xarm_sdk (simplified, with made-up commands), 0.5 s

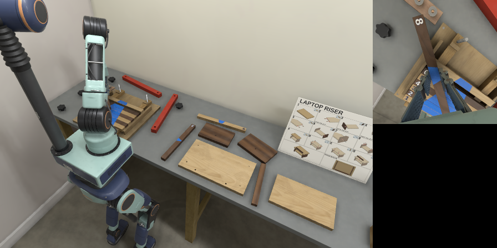R 394 353 108, 0 0 -100, 78 -62 0, 25. Base. Camera -433 -669 991, 64 35 -68, 49 -87 2
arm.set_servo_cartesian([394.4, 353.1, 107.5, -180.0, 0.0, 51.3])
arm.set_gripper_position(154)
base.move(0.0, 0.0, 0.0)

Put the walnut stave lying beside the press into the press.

arm.set_servo_cartesian([448.3, 248.6, 107.7, -180.3, 0.4, 86.1])
arm.set_gripper_position(93)
base.move(-0.1, -0.2, 0.0)
